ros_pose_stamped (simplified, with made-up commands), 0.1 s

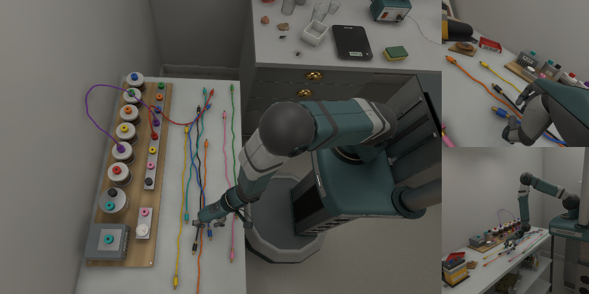R 463 198 30, 1 26 -97, 100 8 3, 15, tips 17 26 106, 17 69 108, 7 43 74. Base. Camera 477 358 994, -5 -44 -90, -100 -1 6
pose: {position: {x: 0.4632, y: 0.1982, z: 0.0296}, orientation: {x: -0.672, y: -0.729, z: -0.100, w: 0.085}}
gripper: {position: 0.0154}
thumb: {thumb_x: 0.0169, thumb_y: 0.0258, thumb_z: 0.1061}
index: {index_x: 0.0170, index_y: 0.0689, index_z: 0.1075}
middle: {middle_x: 0.0065, middle_y: 0.0433, middle_z: 0.0740}
base: {forward: 0.0000, left: 0.0000, turn_left: 0.000}

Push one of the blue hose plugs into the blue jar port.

pose: {position: {x: 0.4595, y: 0.2110, z: 0.0144}, orientation: {x: -0.665, y: -0.734, z: -0.106, w: 0.091}}
gripper: {position: 0.0156}
thumb: {thumb_x: 0.0163, thumb_y: 0.0261, thumb_z: 0.1060}
index: {index_x: 0.0170, index_y: 0.0692, index_z: 0.1076}
middle: {middle_x: 0.0066, middle_y: 0.0436, middle_z: 0.0737}
